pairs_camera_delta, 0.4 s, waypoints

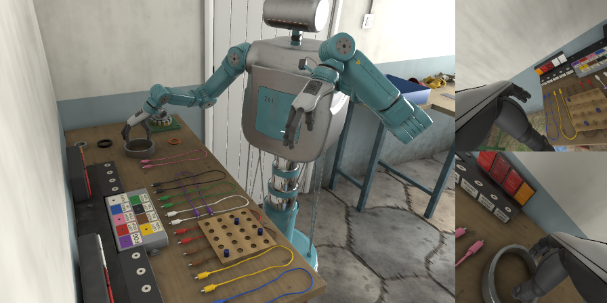R -388 -54 1445, -6 85 53, -96 11 -28, 72, tips 15 3 125, 21 90 125, 4 90 125. L 181 -43 836, -3 87 49, 62 -36 69, 96, tips 15 12 123, 21 -106 124, 4 -106 125. Base. Camera 1578, 3 -87 -49

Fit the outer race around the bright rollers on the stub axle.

R: position x=+2 y=+7 z=+4 rotation rx=-0.1 ry=-0.1 rz=+0.0 grip=+1 thumb thumb_x=+0 thumb_y=+0 thumb_z=+0 index index_x=+0 index_y=+0 index_z=+0 middle middle_x=+0 middle_y=+0 middle_z=-1 | L: position x=+0 y=+1 z=+0 | base forward=+0 left=+0 turn_left=+0.0
